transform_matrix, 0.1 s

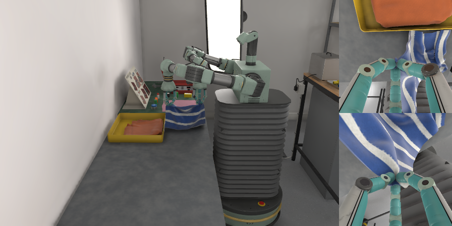R 339 27 922, 0 0 -100, -89 -46 0, 4, tips 0 -9 147, 9 5 146, -9 5 147. L 537 69 922, 0 0 -100, 47 -88 0, 4, tips 0 12 146, 8 -3 147, -8 -5 146. Base. Camera 451 1816 1542, 4 -93 -37, -100 -4 -2
right matrix: 0.461 -0.888 -0.002 0.339 -0.888 -0.461 -0.002 0.027 0.001 0.002 -1.000 0.922; gripper: 0.004; thumb: 0.000 -0.009 0.147; index: 0.009 0.005 0.146; middle: -0.009 0.005 0.147
left matrix: 0.885 0.466 -0.002 0.537 0.466 -0.885 0.002 0.069 0.000 -0.003 -1.000 0.922; gripper: 0.004; thumb: 0.000 0.012 0.146; index: 0.008 -0.003 0.147; middle: -0.008 -0.005 0.146
base: 0.000 0.000 0.000

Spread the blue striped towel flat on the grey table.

right matrix: 0.521 -0.853 -0.002 0.344 -0.853 -0.521 -0.003 0.016 0.001 0.003 -1.000 0.958; gripper: 0.024; thumb: 0.000 0.014 0.131; index: -0.019 -0.011 0.124; middle: 0.021 -0.012 0.123
left matrix: 0.850 0.527 -0.003 0.539 0.527 -0.850 0.002 0.072 -0.002 -0.003 -1.000 0.958; gripper: 0.022; thumb: 0.000 -0.009 0.133; index: -0.021 0.012 0.122; middle: 0.020 0.012 0.123
